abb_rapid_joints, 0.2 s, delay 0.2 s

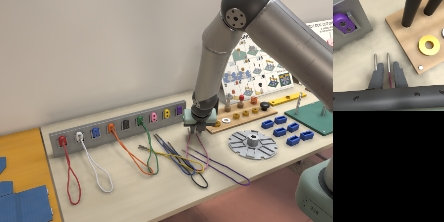R joints 43 48 -32 118 15 0 37, 149 -516 15, -20 -46 -87, -91 41 0, 18. Torso joints 529. Camera 663 232 606, -40 -77 -49, -89 46 0
MoveAbsJ [43.0,48.0,-32.0,117.7,15.2,-0.5,37.1], vmax, fine, tool0;
g_MoveTo 18.4;
Set_torso [529.3];

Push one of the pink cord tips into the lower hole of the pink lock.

MoveAbsJ [43.0,48.1,-31.9,117.7,15.2,-0.6,37.1], vmax, fine, tool0;
g_MoveTo 0.4;
